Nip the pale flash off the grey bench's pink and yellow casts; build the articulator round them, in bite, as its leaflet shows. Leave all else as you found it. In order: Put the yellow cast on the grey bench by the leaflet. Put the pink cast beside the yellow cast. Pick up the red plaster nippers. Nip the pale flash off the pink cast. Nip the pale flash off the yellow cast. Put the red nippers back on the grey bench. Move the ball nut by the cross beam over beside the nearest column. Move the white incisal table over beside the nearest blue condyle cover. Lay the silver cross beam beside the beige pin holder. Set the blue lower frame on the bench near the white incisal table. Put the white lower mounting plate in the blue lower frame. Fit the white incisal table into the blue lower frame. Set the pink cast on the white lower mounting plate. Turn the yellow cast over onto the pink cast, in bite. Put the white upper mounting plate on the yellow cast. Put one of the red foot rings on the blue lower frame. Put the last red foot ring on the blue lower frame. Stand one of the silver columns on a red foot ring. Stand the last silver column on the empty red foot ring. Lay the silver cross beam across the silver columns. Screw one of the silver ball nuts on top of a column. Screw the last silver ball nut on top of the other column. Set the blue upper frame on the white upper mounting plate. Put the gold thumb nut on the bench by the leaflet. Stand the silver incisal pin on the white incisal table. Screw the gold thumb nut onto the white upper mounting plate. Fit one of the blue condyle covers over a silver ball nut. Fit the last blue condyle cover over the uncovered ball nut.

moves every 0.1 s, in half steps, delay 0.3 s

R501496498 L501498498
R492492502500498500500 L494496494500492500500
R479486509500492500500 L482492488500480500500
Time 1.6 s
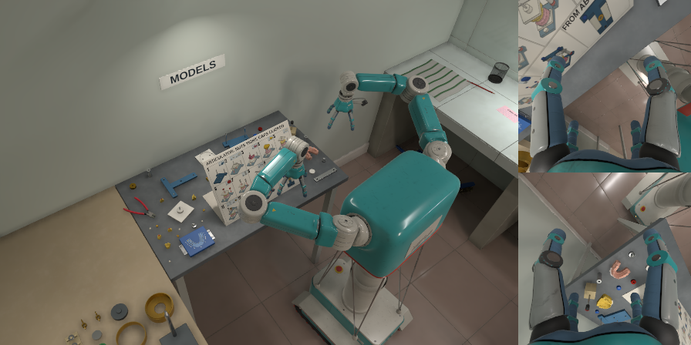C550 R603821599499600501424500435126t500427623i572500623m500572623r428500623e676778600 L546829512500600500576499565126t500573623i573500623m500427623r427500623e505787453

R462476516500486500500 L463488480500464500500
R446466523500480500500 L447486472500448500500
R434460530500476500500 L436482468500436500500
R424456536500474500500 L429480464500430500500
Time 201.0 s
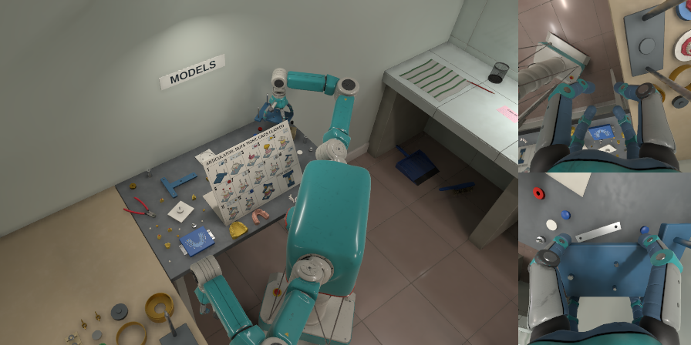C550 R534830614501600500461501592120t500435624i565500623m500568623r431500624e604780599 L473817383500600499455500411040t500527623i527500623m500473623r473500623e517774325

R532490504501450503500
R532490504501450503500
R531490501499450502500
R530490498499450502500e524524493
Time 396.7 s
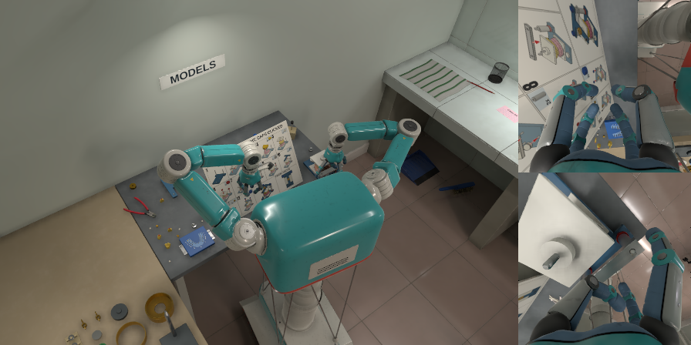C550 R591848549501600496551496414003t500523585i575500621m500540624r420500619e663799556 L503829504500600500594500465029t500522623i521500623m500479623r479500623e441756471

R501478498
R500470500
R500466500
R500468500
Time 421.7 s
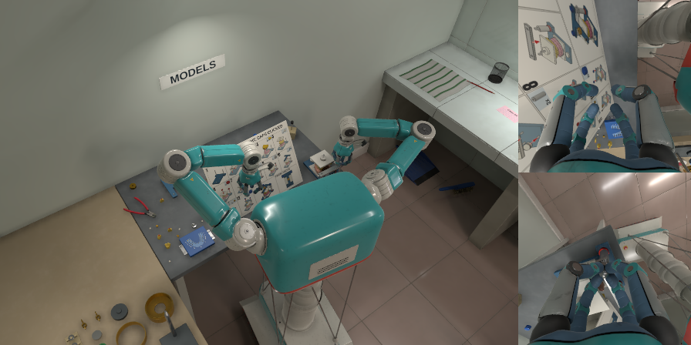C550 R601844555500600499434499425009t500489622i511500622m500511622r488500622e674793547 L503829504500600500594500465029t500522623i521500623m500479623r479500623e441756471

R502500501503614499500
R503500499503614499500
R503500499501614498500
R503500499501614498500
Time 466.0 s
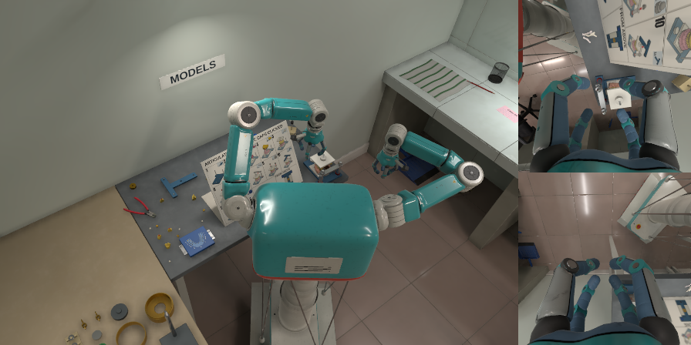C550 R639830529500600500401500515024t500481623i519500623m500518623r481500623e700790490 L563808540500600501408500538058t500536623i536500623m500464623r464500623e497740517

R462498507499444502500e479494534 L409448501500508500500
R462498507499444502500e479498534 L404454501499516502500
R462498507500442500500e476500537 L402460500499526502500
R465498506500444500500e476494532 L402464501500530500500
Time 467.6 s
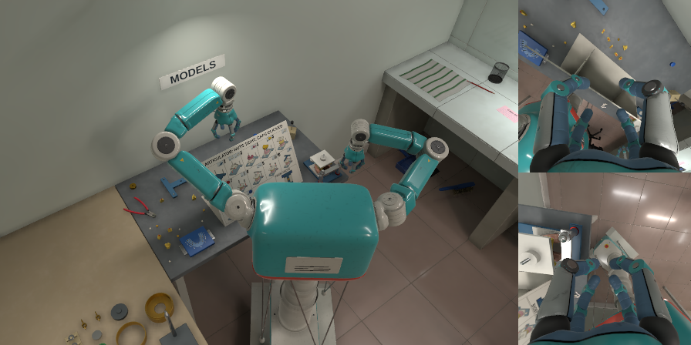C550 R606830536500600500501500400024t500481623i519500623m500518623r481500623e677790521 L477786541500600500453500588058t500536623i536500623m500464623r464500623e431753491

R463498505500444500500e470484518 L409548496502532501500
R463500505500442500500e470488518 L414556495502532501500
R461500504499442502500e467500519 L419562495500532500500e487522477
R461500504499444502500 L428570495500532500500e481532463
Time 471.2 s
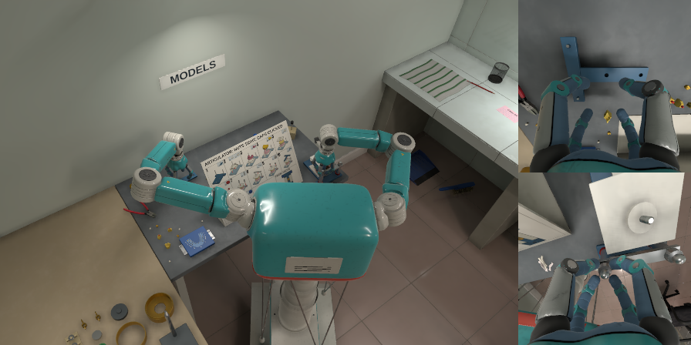C550 R580843542500600500590500456024t500481623i519500623m500518623r481500623e652799535 L427849539500600500519500598058t500536623i536500623m500464623r464500623e414777469

R498500499500548500500t500505500i495500500m500499499r503500500 L498498499500502500500
R499500497500590500500t500502499i498500499m500496498r502500499
R499500497500610500500t500511493i481500488m500477488r519500488e503494499
R499500497501614498500t500522483i466500472m500463472r533500473
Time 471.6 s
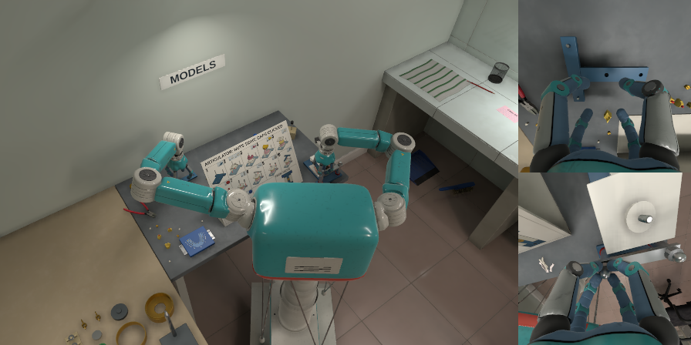C550 R580843542500600500587500450015t500487623i514500624m500516624r486500624e652799535 L427849539500600500519500598058t500536623i536500623m500464623r464500623e414777469

R499500497501614498500t500529476i459500459m500457458r540500461
R497500496500614500500r538500463
R497500496500614500500t500526478m500458459r537500464
R497500496500614500500
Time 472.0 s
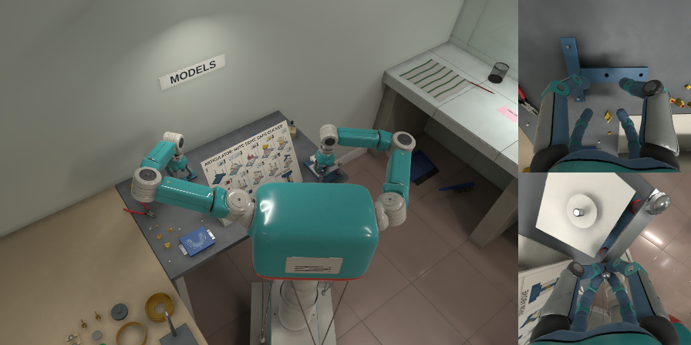C550 R580844542500600500524500403010t500490622i512500623m500514623r489500622e652797535 L427849539500600500520500598058t500536623i536500623m500464623r464500623e414777469

R496500495503614499500
R495500497503612499500e500490500
R495500497500612500500
R493500496500614500500
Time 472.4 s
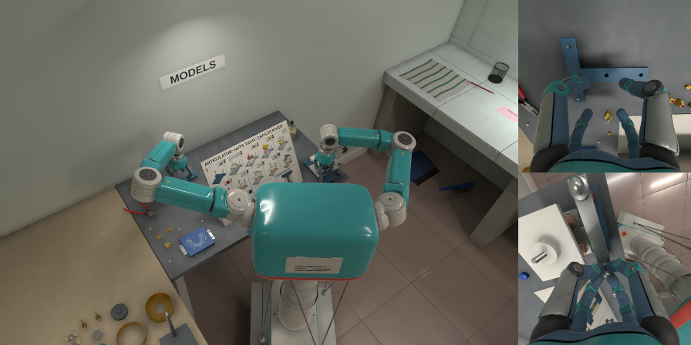C550 R580844542500600500443500418009t500491621i512500623m500513623r489500622e652797535 L427849539500600500520500598058t500536623i536500623m500464624r464500623e414777469

R494500499500614500500
R494500499502614501500
R494500499503614499500
R495500502501614498500t500526479i460501458r537501464
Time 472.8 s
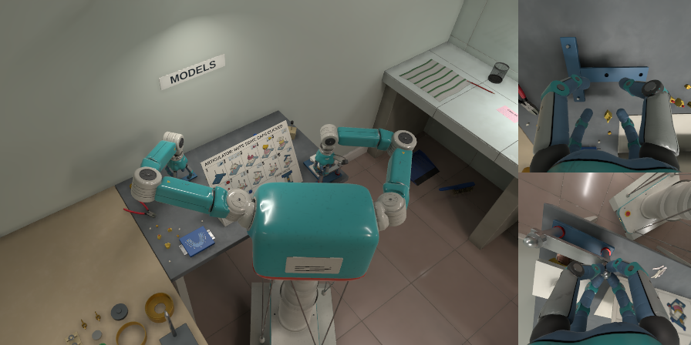C550 R580844542500600500400500499009t500491621i513500623m500513623r489500622e652795535 L427849539500600500520500598058t500536623i536500623m500464623r464500623e414777469

R494500503500614500500e500490500
R494500503502614501500
R495500504503616499500i460501459m501459460r537501464
R497500505503616499500
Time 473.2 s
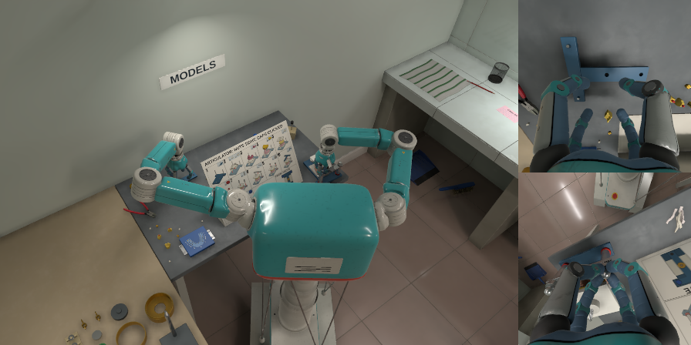C550 R580844542501600499426501567009t500491621i512500623m500513623r489500622e652794535 L427849539500600500520500598058t500536623i536500623m500464624r464500623e414777469

R497500505503614499500
R499500506502614501500t500525480i460501459m501458460r538501464
R499500506500614500500i460501459m501458460r538501464
R500500504501614498500i460501459m501458459r538501463
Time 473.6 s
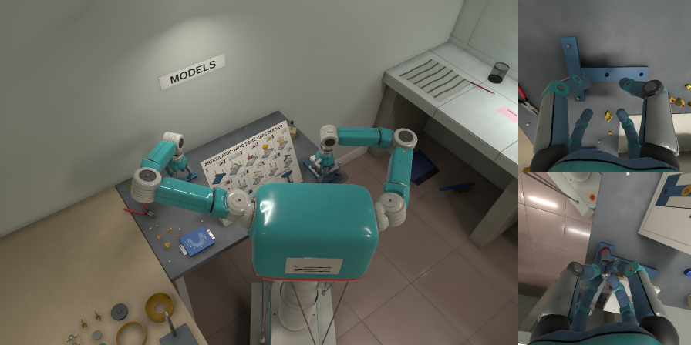C550 R580844541500600500502500600009t500491621i512500623m500513623r489500622e652792535 L427849539500600500520500598058t500536623i536500623m500464623r464500623e414778469

R502500505501616498500i460501459m501459459r538501463e501486498
R503500504503608499500i460501459m501458459r538502463
R503500504503568499500i460501459m501458459r538502463
R503500504500524500500i460502459m501458459r538502463
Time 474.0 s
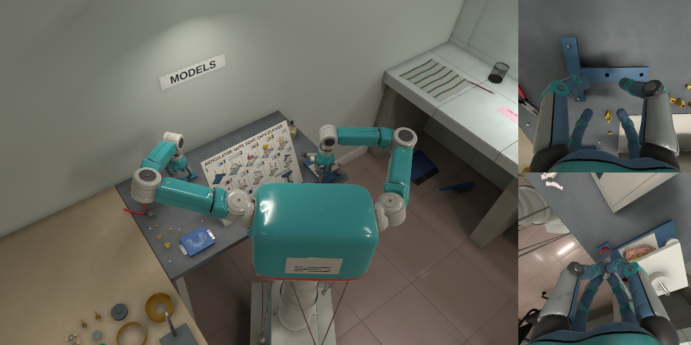C550 R579844541500600500576500565009t500491621i512500623m500513623r489500622e652791535 L427849539500600500520500598058t500536623i536500623m500464624r464500623e414778469

Ri460502459m501458459r538502463
Ri460502459m501458459r538502463
Rt500520486i466502471m501465472r532502474
R503500504500498500500t500507496i486501493m501486493r513501493
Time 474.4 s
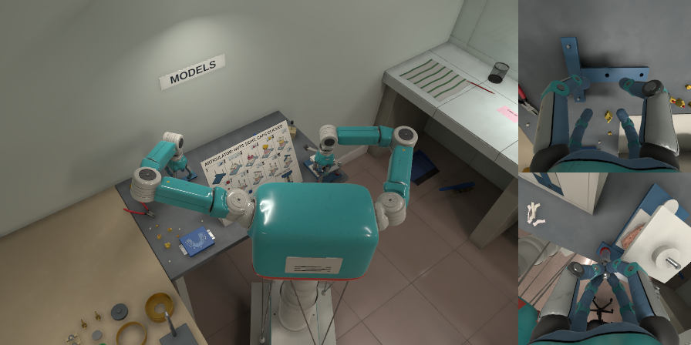C550 R579844542500600500596500529009t500491621i512500623m500513623r489500622e652789534 L427849539500600500520500598058t500536623i536500623m500464623r464500623e414777469

R503498504500494500500t500499500i501500500m500501500r499500500
R504494502500488500500t500498500i502500500m500502500r498500500
R502492501500476500500t500498500i503500500m500502500r498500500
R502490501500440500500
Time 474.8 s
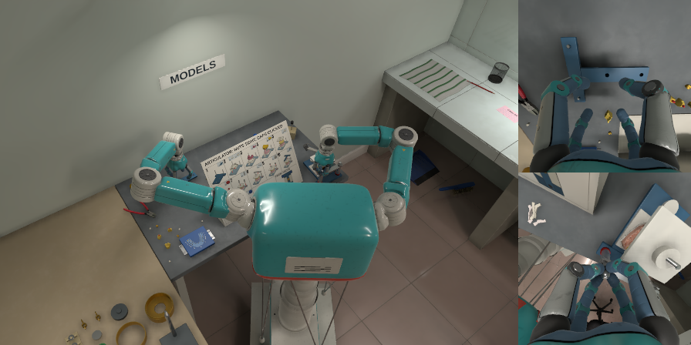C550 R579844542500600500595500530011t500490621i512500623m500514623r488500622e652789534 L427849539500600500520500598058t500536623i536500623m500464623r464500623e414777469

R501488498500404500500m500501500
R501492498502388501500t500500499
R501496498500386500500t500499500i501500500m500501500r499500500
R501498498500386500500t500498501i501500500r498500500
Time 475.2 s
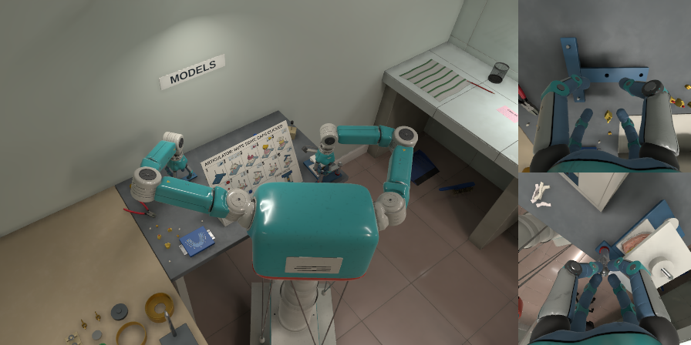C550 R580842542500600499581500559015t500487622i515500623m500516624r486500623e652789534 L427849539500600500520500598058t500536623i536500623m500464623r464500623e414777469

R498498499499386502500t500497501i501500500
R499498497497386501500t500497501i501500500r498500500e497504501
R501498498498386499500
R500498500500386500500
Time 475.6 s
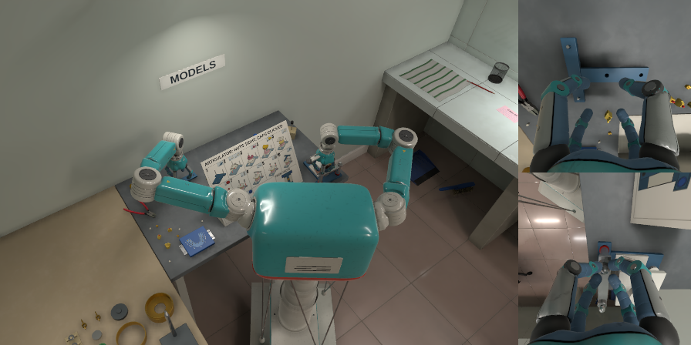C550 R580842542500600500509500600017t500486622i516500623m500517624r485500623e652791535 L427849539500600500520500598058t500536623i536500623m500464624r464500623e414777469

R500498500499388502500t500499501
R501496498499386502500
R501498498500386500500
R499498497500386500500
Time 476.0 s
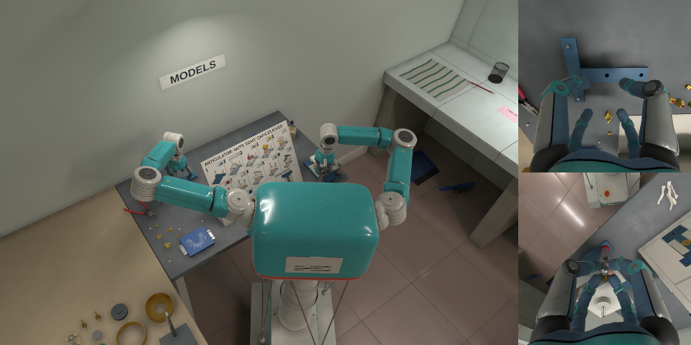C550 R580842542500600500431500572020t500484623i517500623m500517624r483500623e652793535 L427849539500600500520500598058t500536623i536500623m500464623r464500623e414776469

R498498499499386502500
R500498500499386502500
R501496498500386500500
R499496497500386500500e497496501
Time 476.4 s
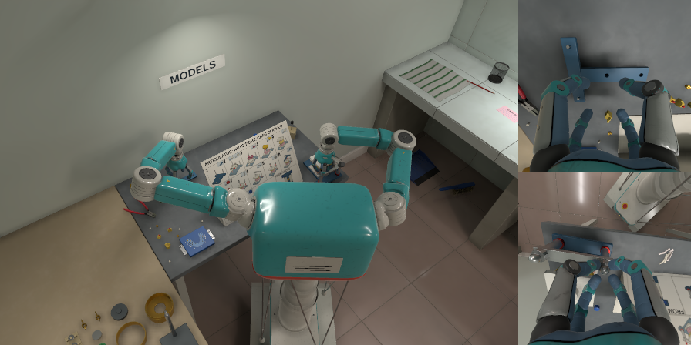C550 R580842542500600500400500496021t500483623i517500623m500517624r483500623e652795535 L427849539500600500520500598058t500536623i536500623m500464623r464500623e414776469

R499498497500386500500
R501498498500386500500
R501498498499386502500
R501498498499386502500
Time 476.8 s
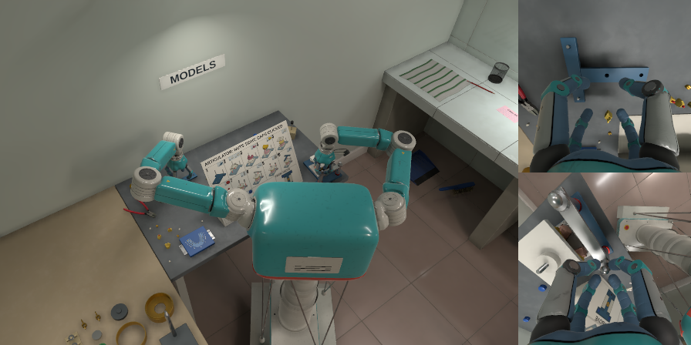C550 R580842542500600500438500422021t500483623i517500623m500517624r483500623e652796535 L427849539500600500520500598058t500536623i536500623m500464624r464500623e414776469

R500498500500386500500
R498502499500388500500
R499504497499388502500
R501506498499386502500
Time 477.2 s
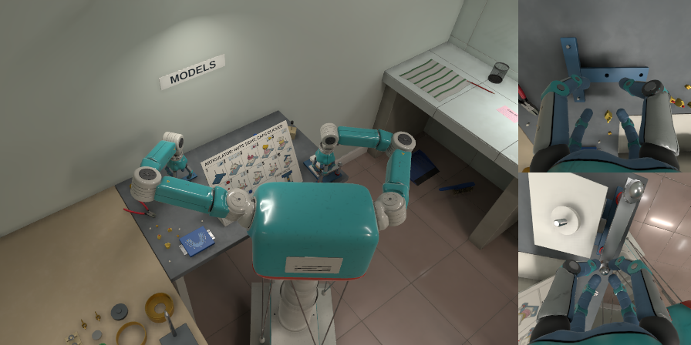C550 R580842542500600500518500402021t500483623i517500623m500517624r483500623e652797535 L427849539500600500520500598058t500536623i536500623m500464624r464500623e414777469

R503506499500392500500
R501502498500434500500
R499500497500476500500
hold
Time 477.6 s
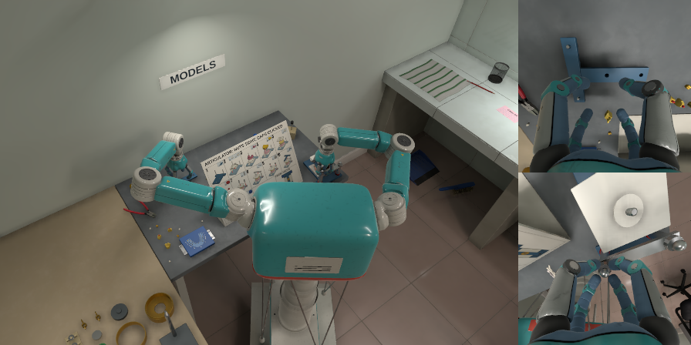C550 R580843542500600500585500448021t500483623i517500623m500517624r483500623e652800535 L427849539500600500520500598058t500536623i536500623m500464624r464500623e414777469

hold
R500496500t500505500i496500500m500495500r503500501
Rt500506500i495500500m500494500r504500501
Rt500506500i495500500m500494500r505500500
Rt500501499i495500500m500498499r501500499
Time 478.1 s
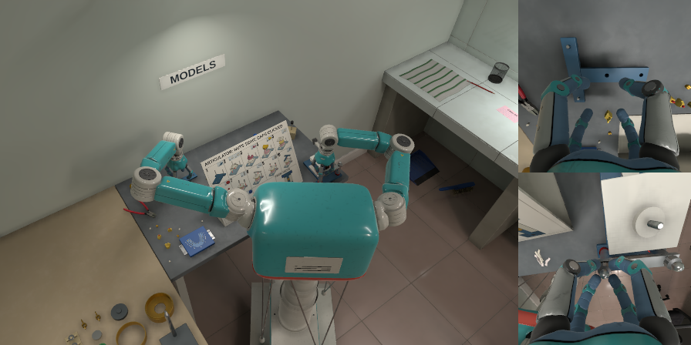C550 R580844542500600500594500466021t500483623i517500623m500517624r483500623e651801535 L427849539500600500520500598058t500536623i536500623m500464623r464500623e414777469

R501498498t500508496i490500495m500488494r511500495
Rt500521486i474500481m500471479r528500481
Rt500530477i463500465m500460464r539500466
Rt500530475i464500464m500460461r538500464
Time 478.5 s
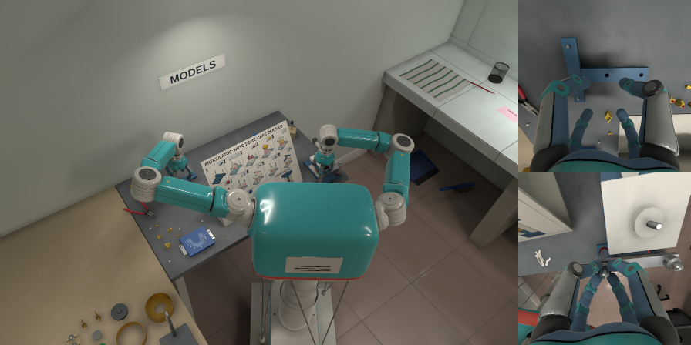C550 R580844542500600500594500466015t500486624i513500624m500514624r485500624e651800535 L427849539500600500520500598058t500536623i536500623m500464623r464500623e414777469

Ri463500463m500460461r539500463
Ri463500462r539500462
R501502498500508500500
R501502498500544500500
R501502498500584500500e500494500
R501502498501604498500
